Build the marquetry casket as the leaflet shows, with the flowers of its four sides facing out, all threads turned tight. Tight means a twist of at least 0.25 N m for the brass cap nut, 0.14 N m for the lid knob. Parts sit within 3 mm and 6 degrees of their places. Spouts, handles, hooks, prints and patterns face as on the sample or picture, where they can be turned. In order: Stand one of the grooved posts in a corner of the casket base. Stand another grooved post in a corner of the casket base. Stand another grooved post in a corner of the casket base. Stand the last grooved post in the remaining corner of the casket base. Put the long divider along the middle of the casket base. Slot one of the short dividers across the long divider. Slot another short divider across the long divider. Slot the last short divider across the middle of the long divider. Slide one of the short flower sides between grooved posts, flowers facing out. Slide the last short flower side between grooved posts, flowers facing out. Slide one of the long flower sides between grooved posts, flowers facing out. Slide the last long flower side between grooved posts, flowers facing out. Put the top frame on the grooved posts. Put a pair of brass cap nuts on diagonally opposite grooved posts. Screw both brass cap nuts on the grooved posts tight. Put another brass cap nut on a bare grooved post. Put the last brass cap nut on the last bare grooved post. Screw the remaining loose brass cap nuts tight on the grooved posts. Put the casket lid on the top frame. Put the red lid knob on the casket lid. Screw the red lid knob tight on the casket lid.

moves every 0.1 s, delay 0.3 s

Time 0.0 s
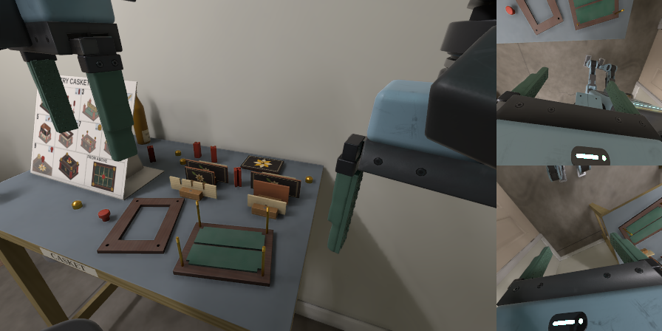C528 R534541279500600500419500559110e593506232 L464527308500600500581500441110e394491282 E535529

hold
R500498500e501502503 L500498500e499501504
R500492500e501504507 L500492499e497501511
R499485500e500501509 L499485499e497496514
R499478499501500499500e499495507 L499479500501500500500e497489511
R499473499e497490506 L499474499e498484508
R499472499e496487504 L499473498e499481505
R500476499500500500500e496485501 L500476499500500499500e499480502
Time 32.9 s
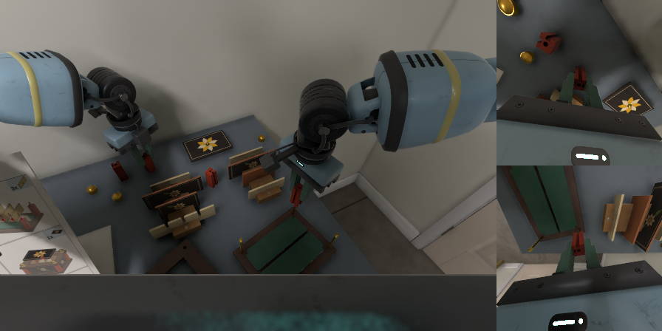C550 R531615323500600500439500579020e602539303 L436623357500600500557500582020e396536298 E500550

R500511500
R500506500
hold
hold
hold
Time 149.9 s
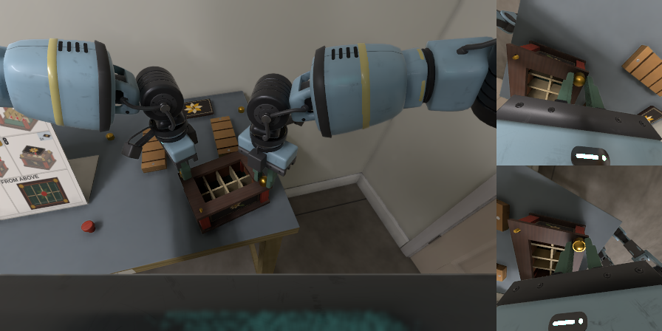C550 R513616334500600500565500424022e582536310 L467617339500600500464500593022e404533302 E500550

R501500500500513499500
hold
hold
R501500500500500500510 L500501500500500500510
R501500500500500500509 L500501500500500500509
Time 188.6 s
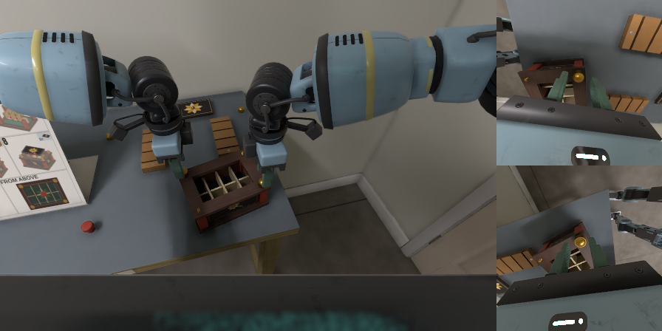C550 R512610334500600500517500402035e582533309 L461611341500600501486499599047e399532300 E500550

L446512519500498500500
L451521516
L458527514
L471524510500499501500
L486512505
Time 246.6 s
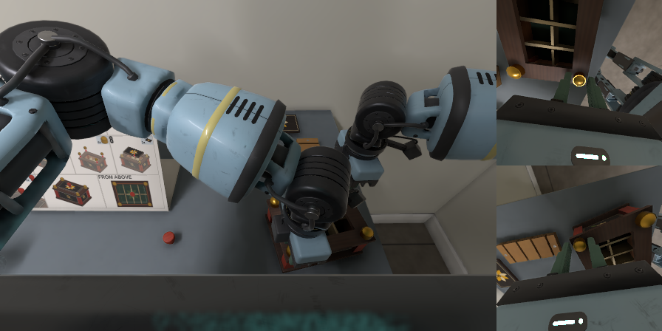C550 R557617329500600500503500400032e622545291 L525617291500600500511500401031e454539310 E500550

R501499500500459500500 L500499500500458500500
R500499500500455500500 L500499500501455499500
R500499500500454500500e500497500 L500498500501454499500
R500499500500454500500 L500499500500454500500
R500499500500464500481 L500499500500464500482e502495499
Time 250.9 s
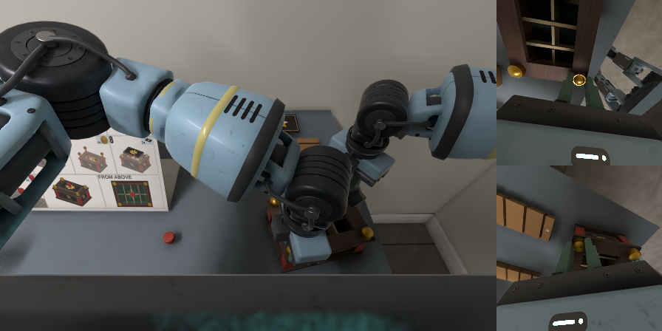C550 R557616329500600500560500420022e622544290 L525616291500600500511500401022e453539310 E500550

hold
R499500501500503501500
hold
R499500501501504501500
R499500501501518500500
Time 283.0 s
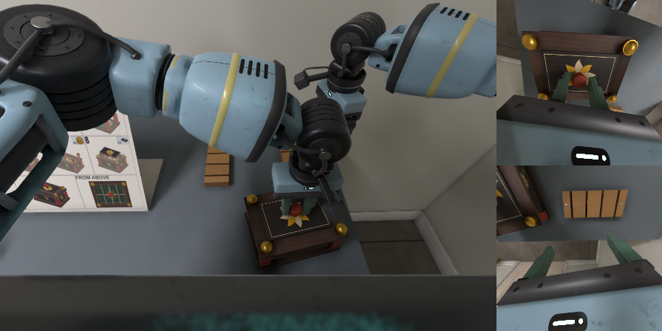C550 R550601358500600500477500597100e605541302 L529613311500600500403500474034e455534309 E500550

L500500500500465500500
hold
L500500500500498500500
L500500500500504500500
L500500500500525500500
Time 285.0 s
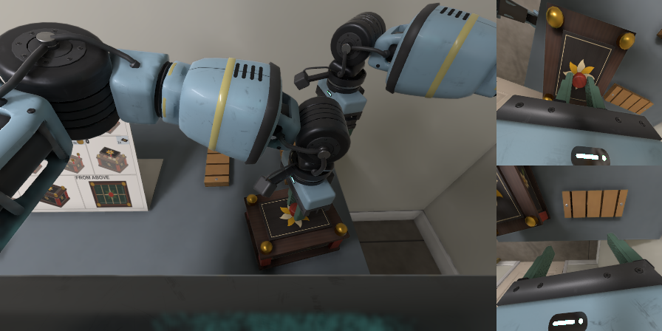C550 R550601358500600500477500597100e605541302 L529613311500600500496500600025e454539310 E500550

L500501501499559500500
L500501501499559500500
L499501500499559501500e500500500
L499501500500559501500
L500501500500559501500
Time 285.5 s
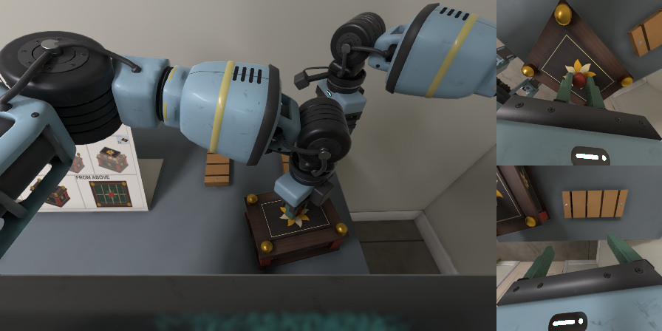C550 R550601358500600500477500597100e605542302 L529613311501600500588500548025e453542311 E500550

L500501500499559501500
L500501500499559501500
L500501500499555501500
L500501500500535500500
L500501500500513500500
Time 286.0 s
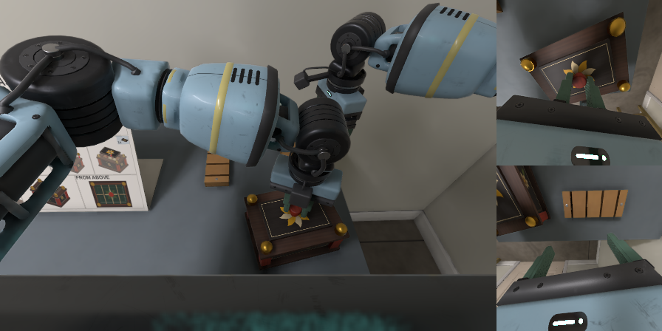C550 R550601358500600500477500597100e605542302 L529613311500600500583500444025e453543311 E500550

hold
hold
L500501500500500500509
hold
hold
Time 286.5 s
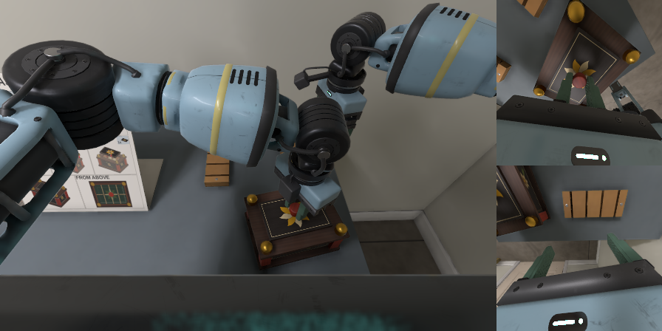C550 R550601358500600500477500597100e605542302 L529613311500600500553500415025e453544311 E500550

hold
L500500500500495500500
L500500500500475500500
L500500500500454500500
L500500500501443500500e502494500
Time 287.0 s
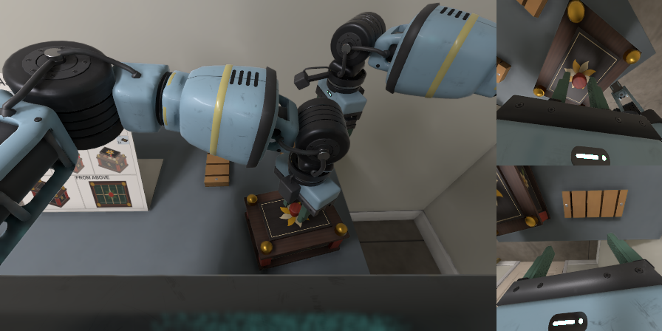C550 R550601358500600500477500597100e605542302 L529614311500600500553500415034e452544311 E500550

L500500500501441500500
L501499500500441500500
L501499500500441499500
L500500500501441499500
L499501500501441500500
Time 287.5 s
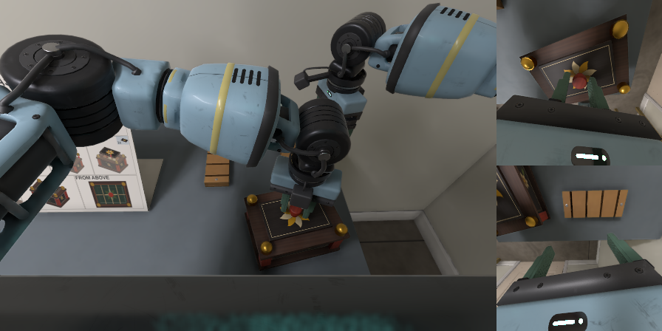C550 R550601357500600500477500597100e605542302 L529613311500600500599500488034e453542311 E500550

L500500500500441500500
L500500500500441500500e502494499
L500500500501441500500
L500499500501441500500
L500500500500441499500
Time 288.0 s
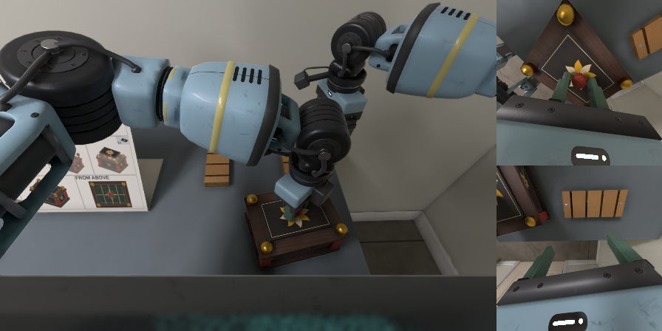C550 R550601357500600500477500597100e605542302 L529613311500600500556500583034e453540310 E500550

L500500500501440499500
L500500500501440500500
L500500500500441500500
L500500500500441500500
L500499500501441500500
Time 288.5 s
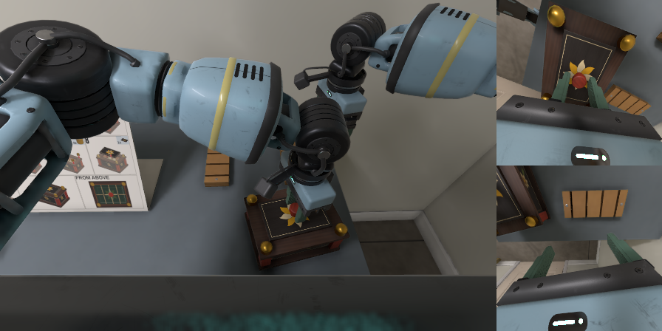C550 R550601357500600500477500597100e605542302 L529613310500600500451500587034e454538310 E500550

L500499500501441500500e503491498
L500500500500441499500
L501500500500441499500
L500500500500441500500
L500500500501441500500
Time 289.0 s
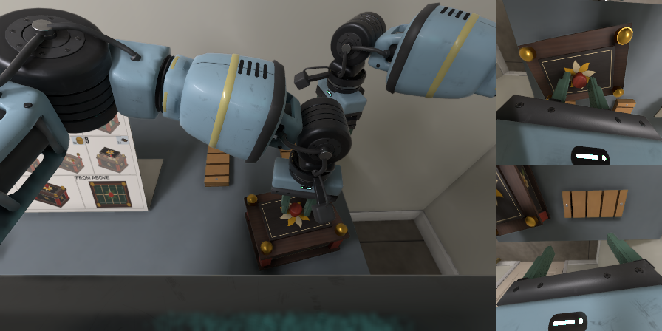C550 R550601358500600500477500597100e605541302 L529613311500600500400500496034e455535310 E500550

L500500500501445500488
L500500500500465500500
L500500500
hold
L500500500500504500500
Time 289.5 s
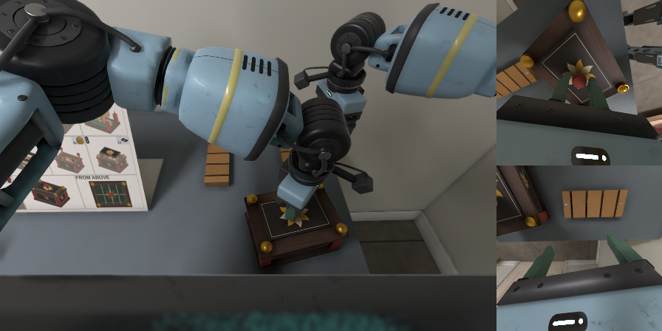C550 R550601358500600500477500597100e604542302 L529613311500600500453500412026e456532309 E500550

L500500500500524500500
L500500500499545500500
L500500500499555500500e499505501
L500501500500556501500
L500501500500557501500
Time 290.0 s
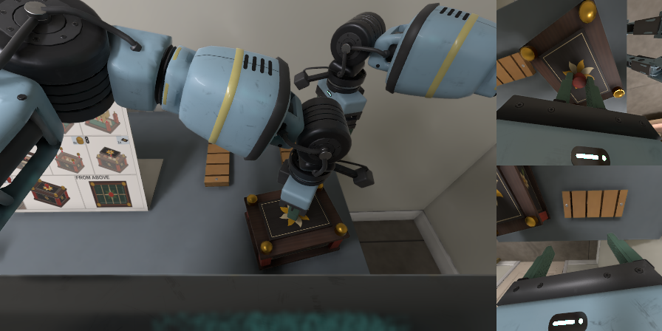C550 R550601358500600500477500597100e604542302 L529613311500600500437500423025e455533309 E500550

L500501500499557501500
L500501500499557501500
L500501500499557500500
L500501500500556500500
L499501500500556501500
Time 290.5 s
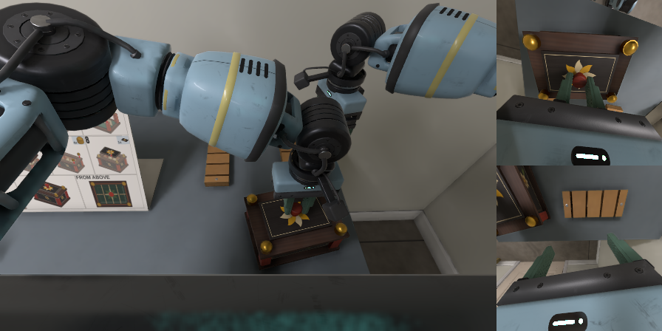C550 R550601358500600500477500597100e604542302 L529613311500600500401500516025e455536310 E500550

L499501500500557501500
L500501500499557501500
L500501500499557501500
L500501500500557500500e500501500
L500501500500557500500
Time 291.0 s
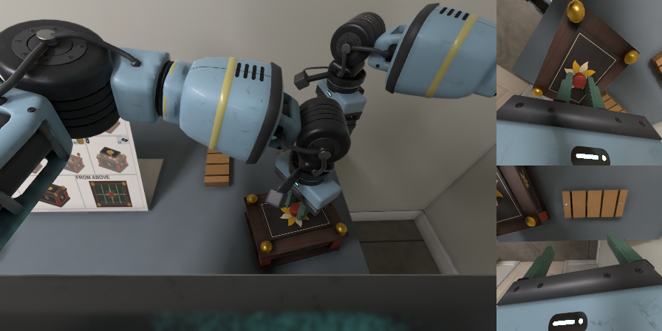C550 R550601358500600500477500597100e604542302 L529613311500600500466500594025e454540310 E500550

L500501500499557500500
L500501500499557500500
L500501500499553500490
L500501500500533501500
L500501500500512501500
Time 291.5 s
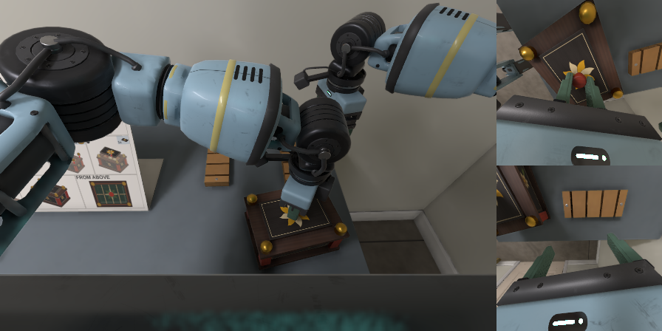C550 R550601358500600500477500597100e604542302 L529613311500600500565500576025e453541311 E500550

hold
hold
L500503500499524501500
L500504500499548501500
L499506499499558501500
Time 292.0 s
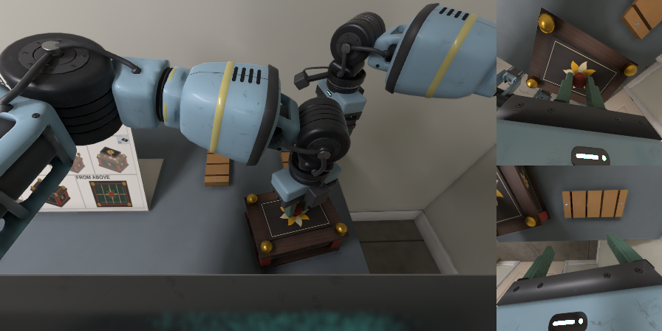C550 R550601358500600500477500597100e604542302 L529613311500600500590499544025e453542311 E500550

L499508499499555501500
L499508499499535501500
hold
hold
hold
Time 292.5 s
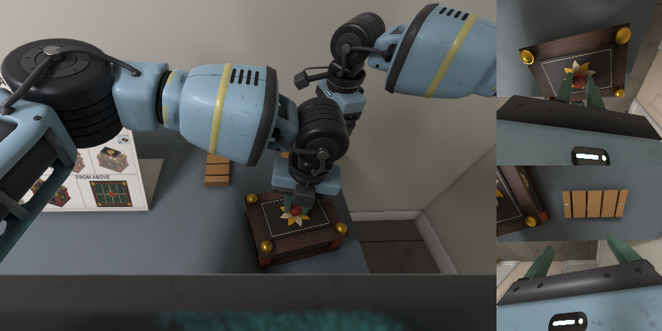C550 R550601358500600500477500597100e604542303 L529614311501600500593499464025e452544311 E500550

L499508499500517501500e503500500
L499508499500533501500
L499508499499540502500
L499508499499538502500
L499508500500524501500
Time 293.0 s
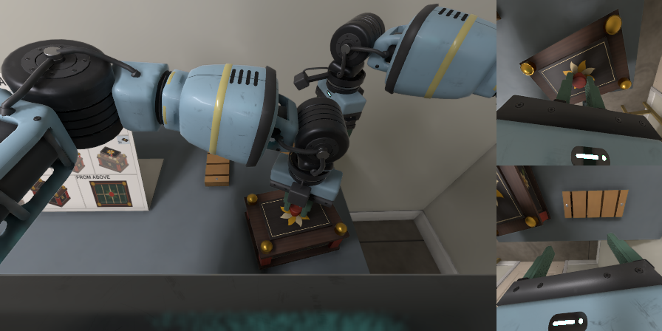C550 R550601358500600500477500597100e604542303 L529613311501600500584499445025e453543311 E500550

hold
hold
L499508500500500501500
hold
hold
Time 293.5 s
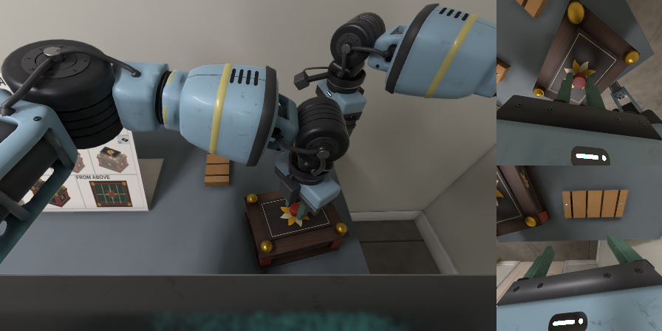C550 R550601358500600500477500597100e605542303 L529613311501600500553499415025e453543311 E500550

L499508500500500501510
hold
hold
hold
L500499499500495500500
L500500499500475500500
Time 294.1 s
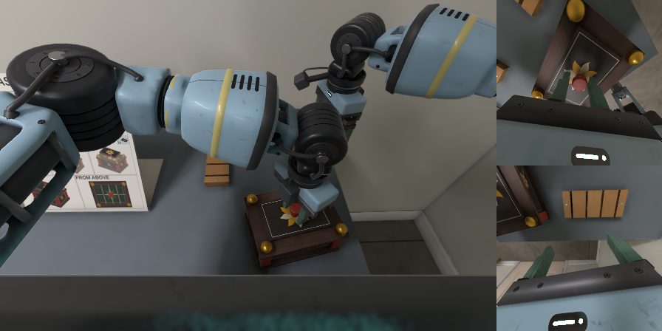C550 R550601357500600500477500597100e605541302 L529615311500600500552500415035e453544311 E500550

L500500500500454500500
L500500500501443500500
L500499500501441500500
L500499500500441500500
L500500500500441499500e501495500
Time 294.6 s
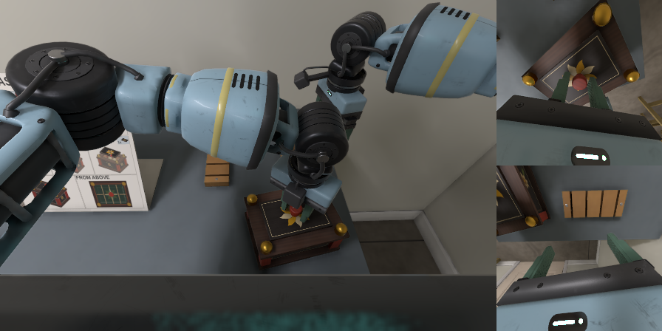C550 R550601358500600500477500597100e605542302 L529615311500600500590500457035e453544311 E500550

L500500500501441499500
L500499500501441500500
L500499500500441500500
L500500500500441500500
L500500500500441500500
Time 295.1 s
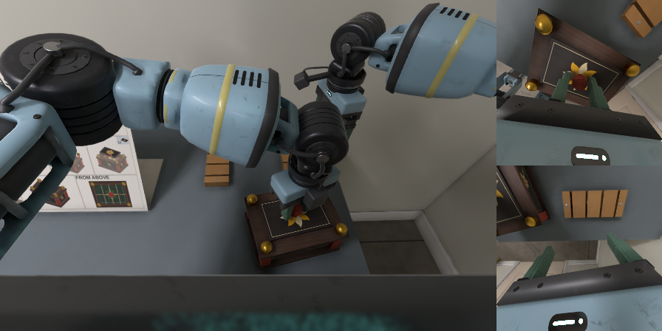C550 R550601358500600500477500597100e605542302 L529615311500600500579500561035e453541311 E500550

L500499500501441499500
L500499500501440499500
L500500500500441500500
L500500500500441500500e503493499
L500499500501441500500
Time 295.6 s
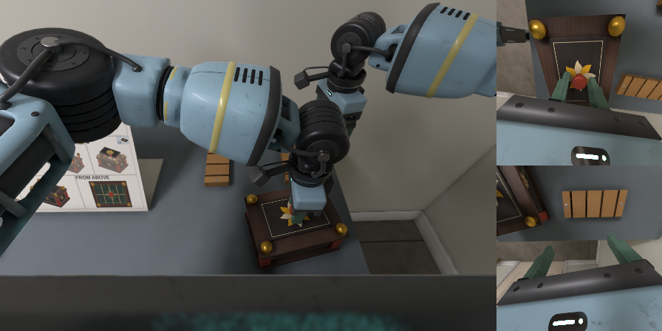C550 R550601358500600500477500597100e605542302 L529614311501600500482500598035e453540310 E500550

L500499500501441500500
L500499500500441500500
L500499500500441500500
L500500500500441500500
L500500500501441499500
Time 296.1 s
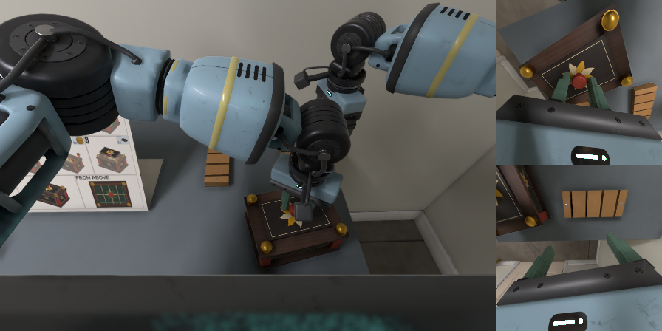C550 R550601358500600500477500597100e605542302 L529614311500600500404500528035e454537310 E500550

L500499500501441499500
L500499500500441500500
L500500500500445500481e504491498
L500500500500465500500
L500499500500487500500
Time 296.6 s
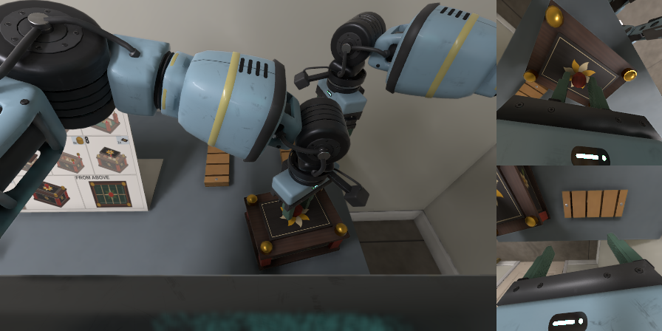C550 R550601358500600500477500597100e605542302 L529613311500600500431500428035e455534309 E500550

hold
hold
hold
hold
hold
L500502500500524500500
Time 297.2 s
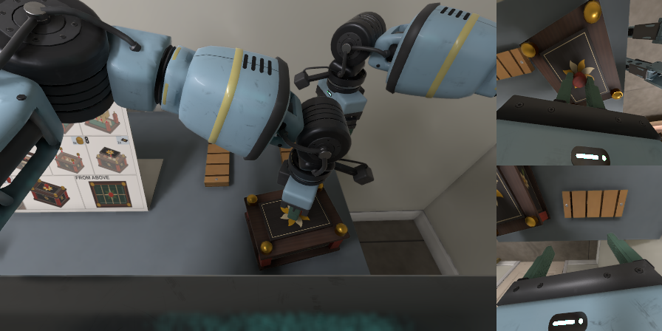C550 R550601357500600500477500597100e605542302 L529613311500600500457500410025e456532309 E500550

L500504500500548500500
L500505499499558500500
L500507499499555501500
L500507499499535501500
L499507499499513501500
hold
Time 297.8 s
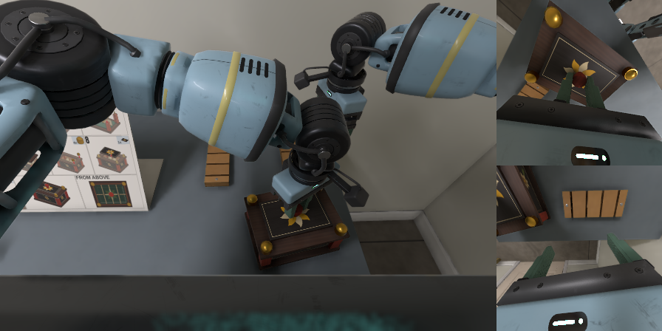C550 R550601358500600500477500597100e605542302 L529613311501600501407501464025e455535310 E500550

hold
L499507499499524501500
L499507499499549501500
L499508499499558501500
L499508499499555502500
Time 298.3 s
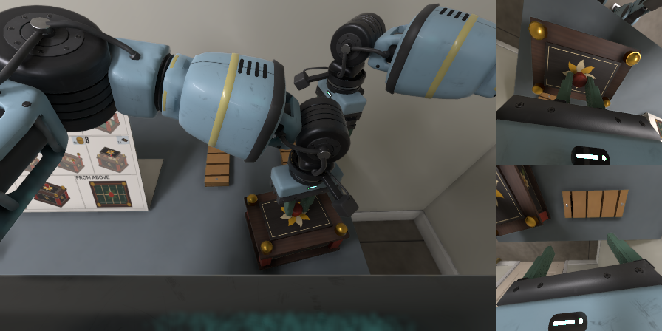C550 R550601358500600500477500597100e605542302 L529613311501600500401501488025e454536310 E500550

L499507499500535502500
L499507499500513501500
hold
hold
L499508499500524501500e502502500
